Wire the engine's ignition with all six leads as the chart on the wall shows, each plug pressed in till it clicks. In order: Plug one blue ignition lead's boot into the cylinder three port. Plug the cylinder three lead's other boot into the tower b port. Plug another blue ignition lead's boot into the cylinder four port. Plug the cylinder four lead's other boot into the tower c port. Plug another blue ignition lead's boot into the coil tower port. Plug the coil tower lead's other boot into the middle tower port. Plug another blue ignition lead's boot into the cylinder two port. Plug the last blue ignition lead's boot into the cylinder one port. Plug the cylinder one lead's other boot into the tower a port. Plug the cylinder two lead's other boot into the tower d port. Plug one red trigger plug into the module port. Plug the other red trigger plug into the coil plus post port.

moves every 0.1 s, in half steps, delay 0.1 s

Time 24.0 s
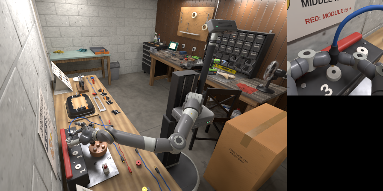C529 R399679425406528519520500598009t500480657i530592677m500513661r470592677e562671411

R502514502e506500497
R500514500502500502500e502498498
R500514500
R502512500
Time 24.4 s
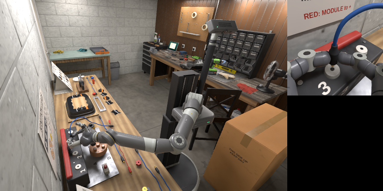C529 R399682425405526520520497598009t500480657i530594676m500513661r470594676e563671411

R502510500
R500510500e500492498
R498512502e499486496
R498516502e498494498
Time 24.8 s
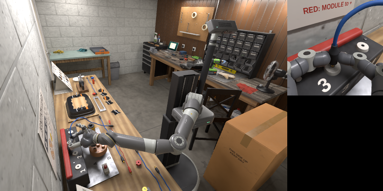C529 R399684425405525520520497598009t500480657i530594676m500513661r470594676e563671411

R498524500t500510494m500484491
R498528500t500512493m500481489
R498530502t500513492m500478487
R496534503t500515491m500476485e498502502
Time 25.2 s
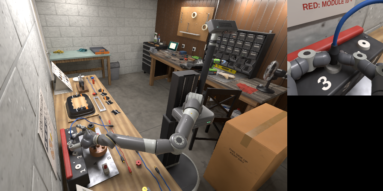C529 R399686425405525520520497598009t500480657i530594676m500513661r470594676e563671411

Rt500517490m500474483e498502502
Rt500518490m500471479
hold
hold
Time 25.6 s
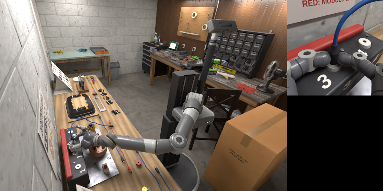C529 R399687425405525520520498598008t500481657i530594676m500512660r470594676e563670411

R498512502t500513494m500478487
R498502502t500504498m500493497
R496500503t500499500m500501500
Rt500498500m500502500
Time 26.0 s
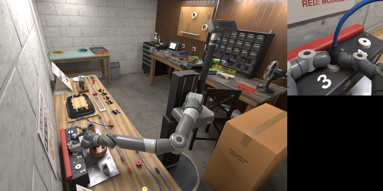C529 R399687425405525520520498598009t500480657i530594676m500513660r470594676e564669410

Rt500496500m500502500
Rt500495500i500502499m500504500r500502499
Rt500493501i500515492m500509499r500515492
R502500500t500493502i500517491m500507500r500517491
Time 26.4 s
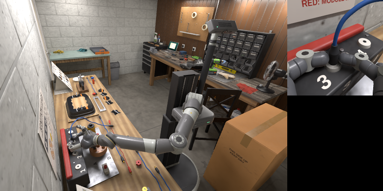C529 R399687425405525520520497598015t500477657i530594676m500516661r470594676e563669410

R518494495t500493502i500517490m500504500r500517490
R533486491500500498500i500515489r500515489
R540478498499498492500t500500501i500513490r500513490
R539476507498494486500t500504500i500510492r500510492e529438474
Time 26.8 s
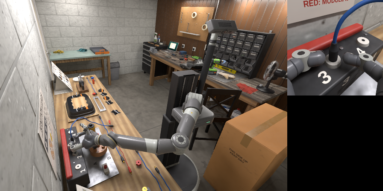C529 R403686424405526519519497598028t500471658i530614665m500522660r470614665e567667408

R538478509497492482500t500505500e523448481
R545478516497490476500i500503498r500503498e524444482
R550472525496488470500e518428485
R552472539497484466500
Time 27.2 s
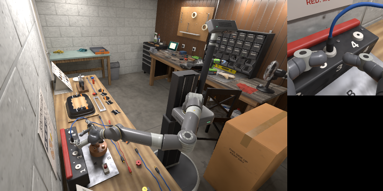C529 R413680427409541512512497599024t500475658i530625657m500522660r470625657e574651402

R549478550497484464500
R545486558499484464500e479408511
R542490567501484464500
R538492571501484464500
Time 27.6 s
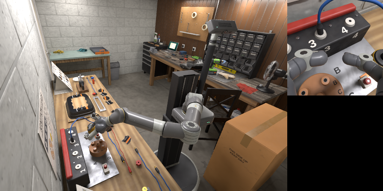C529 R423677435420559502500497600024t500475658i530625657m500522660r470625657e572637403

R535496574501484464500
R531502574503484463500
R529506575505484463500e441434553
R529506577507484463500e437444557
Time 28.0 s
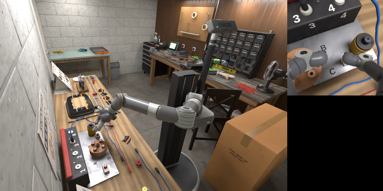C529 R431677450437578493487498599024t500475658i530625657m500522660r470625657e563617411

R527510577507484463500e438452561
R525514577509484464500e436464564
R523518578509484464500e438476563
R521520576511484464500e438486563
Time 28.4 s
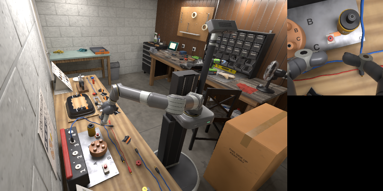C529 R439680468463592491473498596024t500475658i530625657m500522660r470625657e548606426

R519526574511484466500e440498561
R518534568513482466500e443512555
R517542562514482468500
R514550553514484468500
